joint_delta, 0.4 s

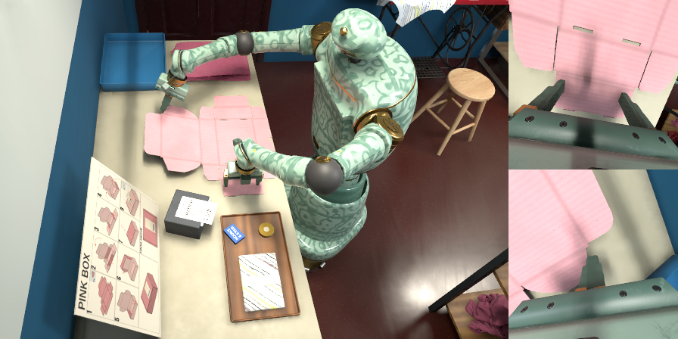R joints 83 30 -61 72 85 -94 -5, 710 -221 57, 41 8 -91, 85 -39 35, 0. L joints -56 146 51 108 121 -59 -19, 489 143 16, -2 -18 -98, -99 12 0, 100. Torso joints 213. Base. Camera 745 896 1123, -22 -57 -79, -97 24 10

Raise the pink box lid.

R520530548504644460464500 L489502494496482517513501 T499 B500500500
